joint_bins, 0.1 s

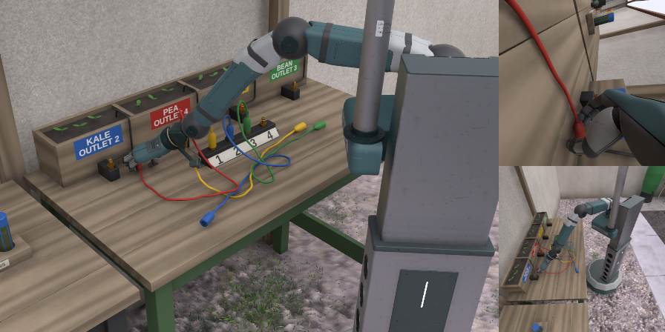R joints -80 77 66 -18 -49, 206 740 868, 52 34 -78, -46 89 8, 35, tips 15 22 124, 21 72 125, 4 72 125. Torso joints 767. Base. Camera -1225 361 1783, 85 4 -53, 6 -100 1

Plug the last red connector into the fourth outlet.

129 130 120 140 138 95 128 128 128 128 128 128 128 128 128 128 128 128 128
